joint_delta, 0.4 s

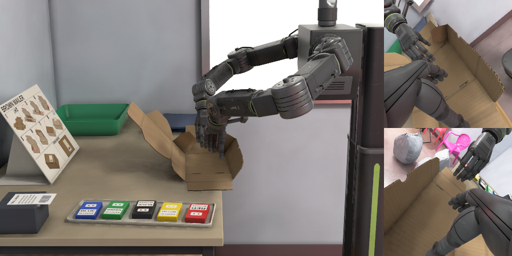R joints 72 36 -95 97 98 -44 -40, 459 -28 873, -1 2 -100, -1 100 2, 81, tips 13 -11 103, 17 89 104, 3 89 105, -11 90 102, -24 88 86. L joints 64 61 -85 115 89 -50 -37, 422 164 890, 3 6 -100, -12 99 6, 81, tips 13 10 103, 18 -89 104, 3 -90 105, -11 -90 102, -24 -88 86. Torso joints 748. Base. Camera 437 1910 1425, 4 -97 -25, -100 -4 -2

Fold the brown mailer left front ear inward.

R432444488405484538438500t500501500m500500500r500501500l500499501 L449670485595459558452500t500500500i500499501m500500500r499501500l500500500 T501 B500500500
